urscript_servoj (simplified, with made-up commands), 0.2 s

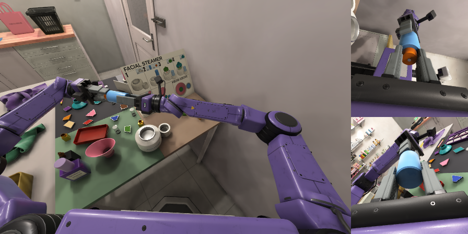R joints 87 19 92 99 51 1 67, 473 219 261, 17 98 0, 85 -15 -51, 45. L joints 90 71 89 79 37 -114 -141, 488 293 262, -18 -98 -1, 4 -2 100, 28. Torso joints 706. Base. Camera 127 3 568, 64 2 -77, 4 -100 0
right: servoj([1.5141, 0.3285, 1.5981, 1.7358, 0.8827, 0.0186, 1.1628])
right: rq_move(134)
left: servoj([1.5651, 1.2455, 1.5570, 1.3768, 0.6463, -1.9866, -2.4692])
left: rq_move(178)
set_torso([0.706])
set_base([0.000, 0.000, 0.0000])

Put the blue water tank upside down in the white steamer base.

right: servoj([1.5022, 0.3273, 1.6084, 1.7361, 0.9648, 0.0258, 1.2407])
right: rq_move(146)
left: servoj([1.5632, 1.2494, 1.5595, 1.3807, 0.6484, -1.9828, -2.4876])
left: rq_move(195)
